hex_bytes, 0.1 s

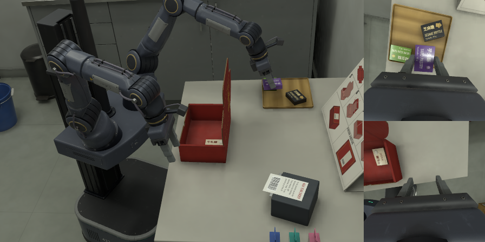R -120 904 1027, 25 97 -5, -19 0 -98, 60. L 246 983 1477, 36 93 -1, -2 0 -100, 50. Base. Camera 1885, -6 61 79, 99 10 0

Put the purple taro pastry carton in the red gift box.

8008008008008008007547927E374A7F77FF81B8E5800800800
